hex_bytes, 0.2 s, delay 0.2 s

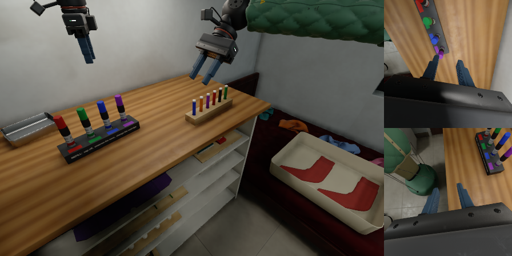R 22 192 507, -51 73 -45, -71 -7 70, 40. L -327 160 596, 0 100 0, -29 0 96, 40. Base. Camera 437, 0 59 80, 100 0 0

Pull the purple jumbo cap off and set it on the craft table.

798974A145789B2958A2D73A8168F6806800CB5A2B800800800
